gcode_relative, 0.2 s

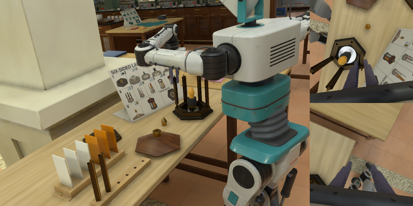R 330 -360 973, 0 0 -100, -85 -53 0, 62. L 494 34 1008, 0 0 -100, 75 66 0, 16. Base. Camera -614 1001 1502, 74 -55 -38, -63 -77 -11

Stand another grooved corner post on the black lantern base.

T2 G91 G1 X0.0 Y-0.1 Z-4.8 A0.0 B0.0 C0.0 S0.4
